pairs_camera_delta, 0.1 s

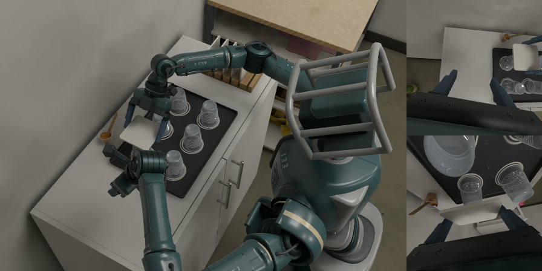R -183 -13 1366, -32 91 28, 88 39 -26, 101. L -204 118 1167, -41 26 87, 62 -62 48, 76. Base. Camera 2002, 3 -60 -80

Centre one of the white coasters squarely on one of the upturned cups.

R: position x=-5 y=+15 z=+6 rotation rx=+0.0 ry=-0.1 rz=+0.1 grip=-10 | L: position x=+0 y=+0 z=+0 rotation rx=+0.0 ry=-0.1 rz=+0.1 | base forward=+0 left=+0 turn_left=+0.0
